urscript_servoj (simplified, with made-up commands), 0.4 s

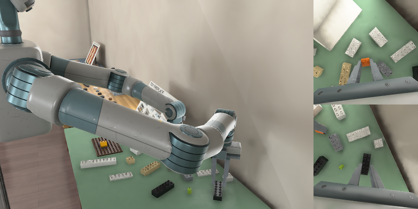R joints 66 47 -76 83 -105 84 -11, 657 -373 52, 0 0 -100, 72 -70 0, 29. L joints 74 -6 -97 66 77 -79 115, 598 -148 25, 0 0 -100, 64 -76 -1, 30. Torso joints 724. Base. Camera 19 -996 675, 47 81 -34, 86 -50 0
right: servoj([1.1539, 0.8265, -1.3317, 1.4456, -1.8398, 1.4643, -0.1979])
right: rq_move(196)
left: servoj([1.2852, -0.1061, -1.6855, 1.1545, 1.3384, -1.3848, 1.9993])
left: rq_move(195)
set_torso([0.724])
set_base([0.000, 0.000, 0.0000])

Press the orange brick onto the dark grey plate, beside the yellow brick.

left: servoj([1.3390, -0.0522, -1.6609, 1.2784, 1.3661, -1.4335, 1.9758])
left: rq_move(255)
